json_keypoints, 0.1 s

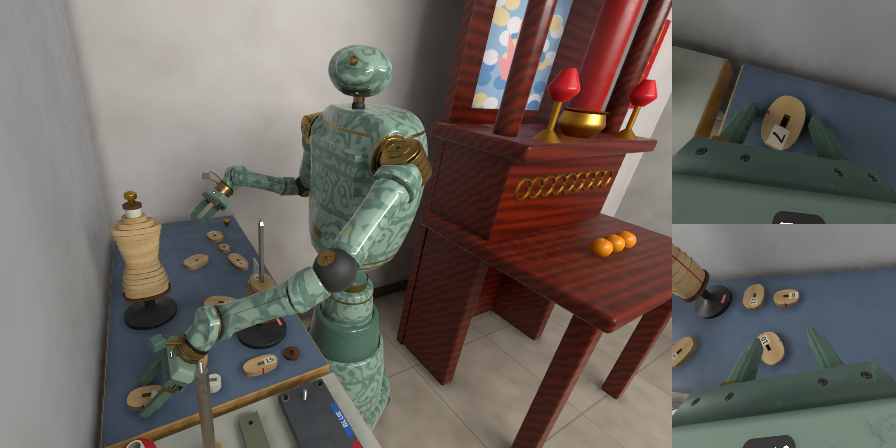R 452 -357 948, 74 20 -65, 26 -97 0, 62. L 658 242 817, 71 -1 -70, 0 -100 1, 73. Base. Camera 593 856 1485, -47 -78 -42, -87 48 8
{"right": {"points": [363.6, -380.1, 1025.3, 441.5, -316.8, 947.7, 462.6, -396.2, 947.7]}, "left": {"points": [572.6, 242.5, 901.4, 658.6, 195.1, 818.1, 658.2, 288.3, 816.8]}, "base": [0.0, 0.0, 0.000]}

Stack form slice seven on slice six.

{"right": {"points": [363.4, -380.0, 1025.4, 441.2, -316.7, 947.8, 462.5, -396.1, 947.8]}, "left": {"points": [572.3, 242.0, 901.4, 658.5, 194.8, 818.2, 658.1, 288.0, 817.2]}}
